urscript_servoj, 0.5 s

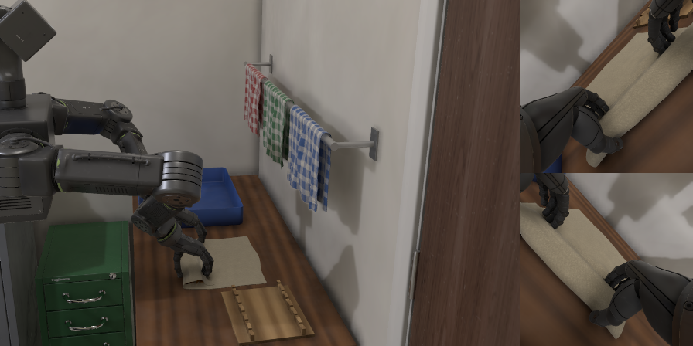R joints 90 17 -129 117 30 -71 121, 439 -28 17, 3 0 -100, 100 5 3, 49, tips 12 9 105, 18 70 105, 3 71 105, -11 71 102, -23 73 92. L joints 74 49 -110 121 21 -61 87, 455 135 17, 3 0 -100, -98 19 -3, 49, tips 12 -9 104, 17 -70 105, 3 -70 105, -10 -71 103, -24 -73 92. Torso joints 701. Base. Camera 205 -1436 781, 26 91 -33, 96 -27 2
servoj([1.5761, 0.3051, -2.2503, 2.0355, 0.5233, -1.2351, 2.1151]) # right
rq_move(99) # right
set_thumb([0.012, 0.009, 0.105]) # right
set_index([0.018, 0.070, 0.105]) # right
set_middle([0.003, 0.071, 0.105]) # right
set_ring([-0.011, 0.071, 0.102]) # right
set_little([-0.023, 0.073, 0.092]) # right
servoj([1.2871, 0.8524, -1.9236, 2.1146, 0.3600, -1.0582, 1.5179]) # left
rq_move(101) # left
set_thumb([0.012, -0.009, 0.104]) # left
set_index([0.017, -0.070, 0.105]) # left
set_middle([0.003, -0.070, 0.105]) # left
set_ring([-0.010, -0.071, 0.103]) # left
set_little([-0.024, -0.073, 0.092]) # left
set_torso([0.701])
set_base([0.000, 0.000, 0.0000])

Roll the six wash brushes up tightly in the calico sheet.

servoj([1.5599, 0.3018, -2.2570, 2.0362, 0.4900, -1.2498, 2.1315]) # right
rq_move(50) # right
set_thumb([0.012, 0.000, 0.105]) # right
set_index([0.018, 0.079, 0.105]) # right
set_middle([0.003, 0.078, 0.105]) # right
set_ring([-0.011, 0.079, 0.102]) # right
set_little([-0.023, 0.080, 0.090]) # right
servoj([1.2660, 0.8586, -1.9228, 2.1204, 0.3139, -1.0571, 1.5379]) # left
rq_move(49) # left
set_thumb([0.012, 0.000, 0.104]) # left
set_index([0.017, -0.079, 0.105]) # left
set_middle([0.003, -0.079, 0.105]) # left
set_ring([-0.010, -0.079, 0.102]) # left
set_little([-0.023, -0.080, 0.090]) # left
